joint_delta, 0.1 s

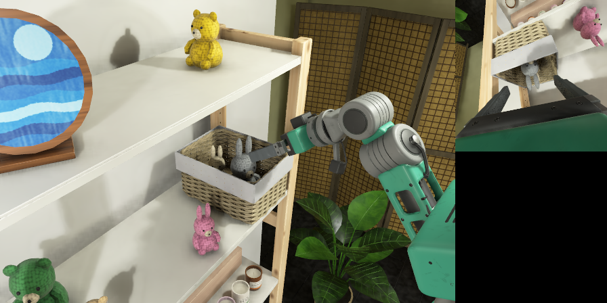R joints 11 -34 4 80 0 77 0, 389 -67 1568, 78 -16 -60, 20 98 0, 110. Torso joints 586. Camera 31 600 2010, 51 -69 -52, -81 -59 0

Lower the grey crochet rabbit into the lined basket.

done
